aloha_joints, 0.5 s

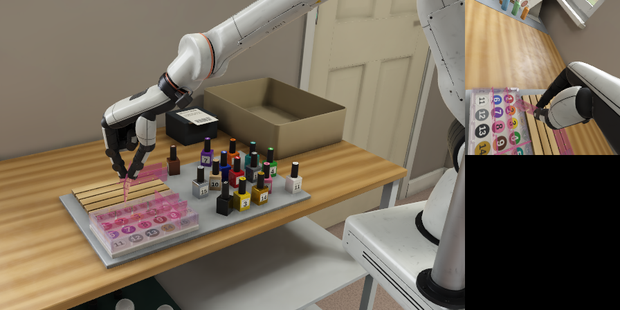R joints -52 22 103 26 18 -44, 430 565 120, 4 7 -100, 43 90 8, 0, tips 22 58 176, 24 76 178, 9 64 90, -14 60 80, -31 59 73. Torso joints 407. Camera -487 717 593, 83 -35 -43, -37 -93 4
[-0.913, 0.390, 1.804, 0.453, 0.313, -0.760, 0.00, 0.022, 0.058, 0.176, 0.024, 0.076, 0.178, 0.009, 0.064, 0.090, -0.014, 0.060, 0.080, -0.031, 0.059, 0.073, 0.407]

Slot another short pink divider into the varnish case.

[-0.852, 0.363, 1.843, 0.779, 0.582, -1.496, 0.00, 0.023, 0.074, 0.170, 0.026, 0.060, 0.172, 0.009, 0.064, 0.090, -0.014, 0.060, 0.080, -0.030, 0.059, 0.073, 0.407]
